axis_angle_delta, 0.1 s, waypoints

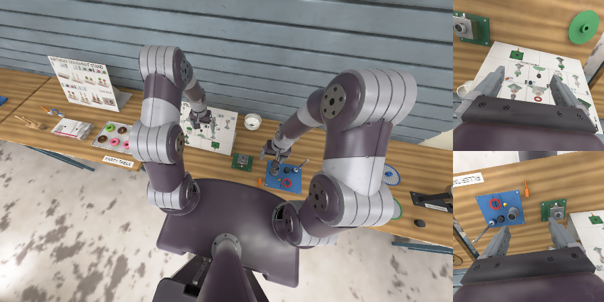R 328 -124 1035, 0 0 -100, -5 100 0, 79. L 436 243 1016, 0 0 -100, 0 100 0, 94. Base. Camera 3 15 1685, 43 10 -90, 23 -97 0

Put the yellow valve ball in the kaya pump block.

right position: -0.2 -4.6 -7.1; rotation: 0.01 -0.01 1.00 25.9; gripper: 3.4
left position: 0.1 -0.1 0.0
base: 0.0 0.0 0.0
